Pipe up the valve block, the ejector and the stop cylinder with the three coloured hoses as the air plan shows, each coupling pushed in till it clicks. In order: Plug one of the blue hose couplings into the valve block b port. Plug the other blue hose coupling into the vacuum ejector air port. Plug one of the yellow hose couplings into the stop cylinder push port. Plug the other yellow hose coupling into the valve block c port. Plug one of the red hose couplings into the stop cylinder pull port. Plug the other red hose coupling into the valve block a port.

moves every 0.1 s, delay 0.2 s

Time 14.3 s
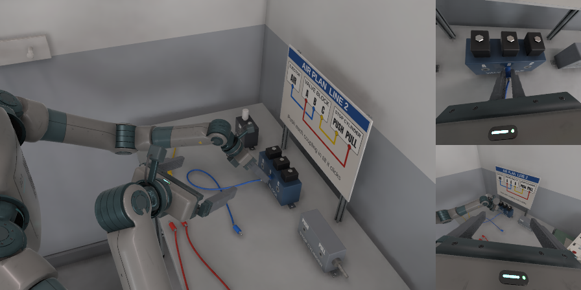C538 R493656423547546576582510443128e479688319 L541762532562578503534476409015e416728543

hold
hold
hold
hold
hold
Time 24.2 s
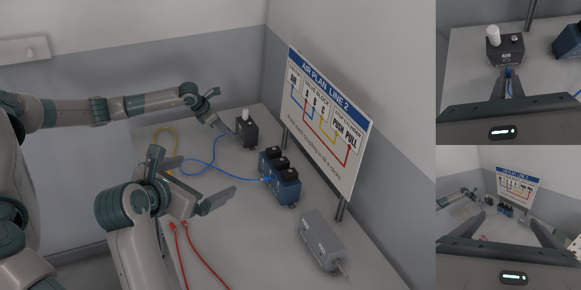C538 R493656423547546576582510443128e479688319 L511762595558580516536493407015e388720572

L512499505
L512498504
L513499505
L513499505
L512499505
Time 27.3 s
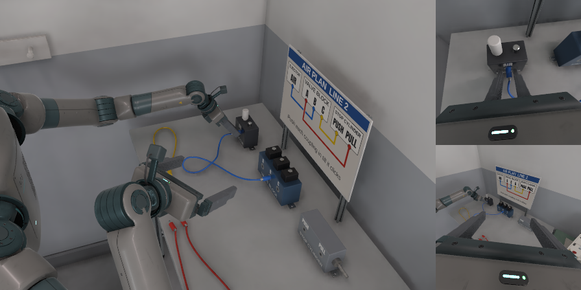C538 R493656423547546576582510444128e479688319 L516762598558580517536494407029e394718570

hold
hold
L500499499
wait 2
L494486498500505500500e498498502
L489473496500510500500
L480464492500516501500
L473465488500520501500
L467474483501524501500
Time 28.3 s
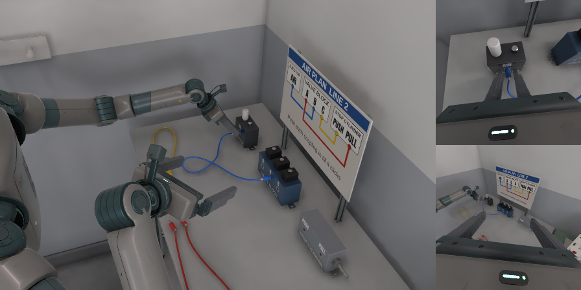C538 R493656423547546576582510444128e479688319 L515758597559580513530494405029e392717572

L464483480501525501500
L462490478501526501500
L461493477500526502500
L460494477500526502500
L460494476500526501500
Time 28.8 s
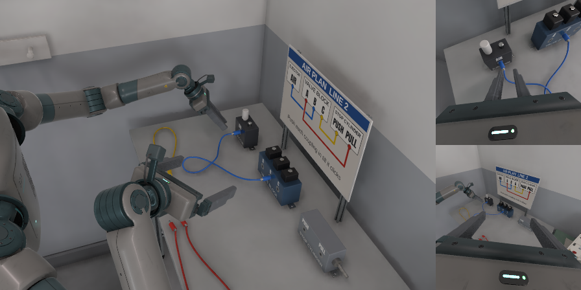C538 R492656423547545576582510444128e479688319 L503749591559581498502496400029e381714578

L460495476500526501500
L460495476501526501500
L460496477501526501500
L459497477501526501500
L459499477501526501500
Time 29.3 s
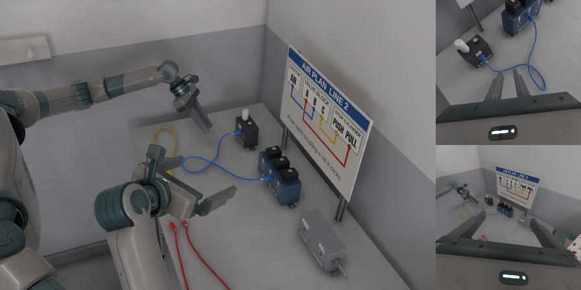C538 R492656423547546576582510444128e479688319 L486747580552582477463497407029e368710584

L458501478501526501500
L459502478501526501500
L459504479501526501500
L459506478501526501500
L459507479501525500500e487501501
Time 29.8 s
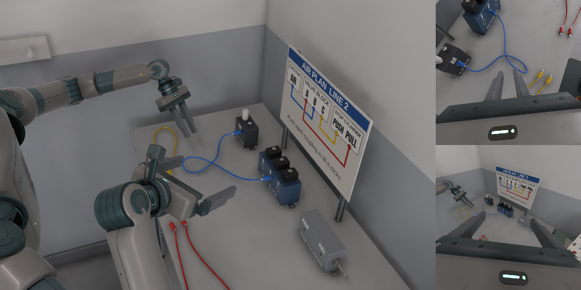C538 R492656423547546576582510444128e479688319 L472747572542583463436499423029e361708586

L458510479501525500500
L458511479501525500500
L458514479501526501500
L460516480501525500500
L465515483501522500500
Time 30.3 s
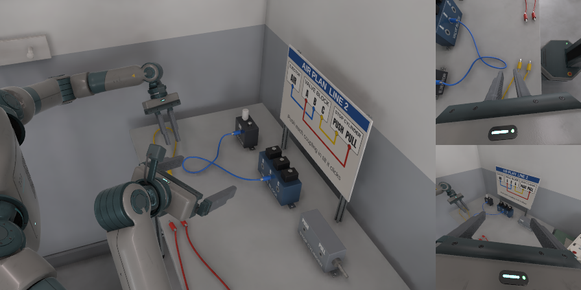C538 R492656423547546576582510444128e479688319 L454751563525584452411500454029e352707587

L472513487501517500500
L482508491
L490504495500505500500
L496500498500502500500
hold
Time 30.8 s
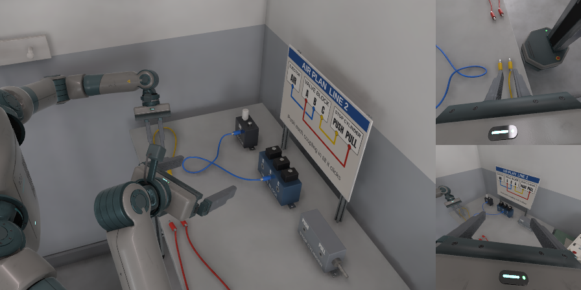C538 R492656423547546576582510444128e479688319 L443756558513585448403501477029e349707587

hold
hold
hold
L501508494
L502517488
L503526482500501501500
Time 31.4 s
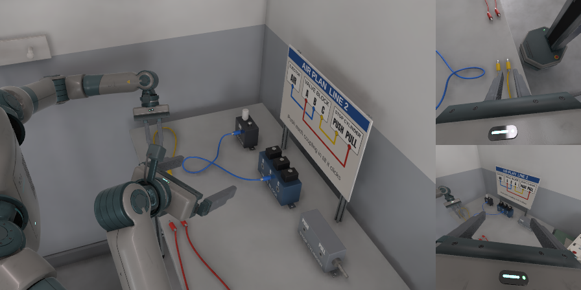C538 R492656423547546576582510444128e479688319 L442757557512585448402500479029e349707587

L503529480
L503528481
L503526483
L502522486
L501517489
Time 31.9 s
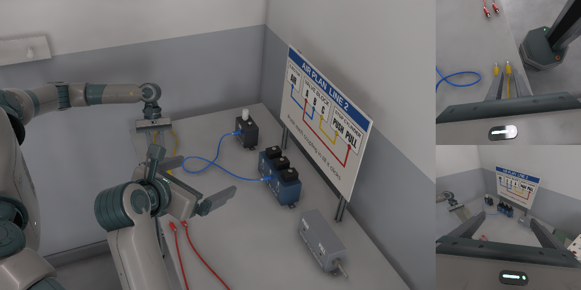C538 R493656423547546576582510443128e479688319 L443767551511585448402499479029e351713585

L501510493
hold
hold
L499500499
hold
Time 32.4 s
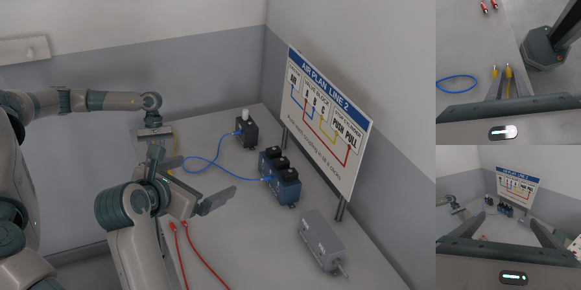C538 R492656423547546576582510443128e479688319 L444773547511585448402500479029e352716583

hold
hold
L499499499500501500471
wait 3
L500497499500499500500
L502485498500496501500
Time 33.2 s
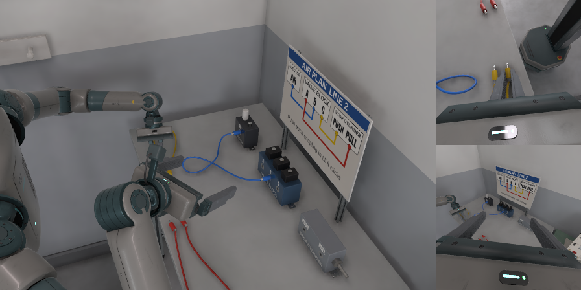C538 R492656423547546576582510443128e479688319 L444773547510585448402500480014e352716583

L506471495500491502500
L514456487500486503500
L523449478499482503500
L533451468498481503500
L540457461497480504500
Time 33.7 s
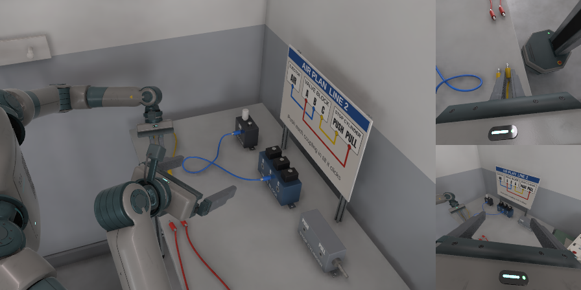C538 R492656424547546576582510443128e479688319 L448762544515585450406497467014e354713584

L544463457497480504500
L546465454497481503500
L546466454498481503500e554510482
L545466454497481503500
L546465454497480503500
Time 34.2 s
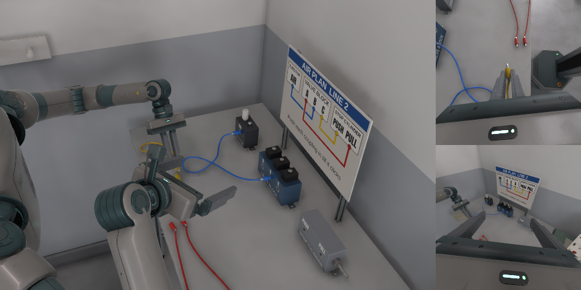C538 R493656423547546576582510443128e479688319 L464748529522585451417491446014e367715582

L546465454497481502500
L546466454497481502500
L546466455497481502500
L545466455497481502500
L545466455496481502500
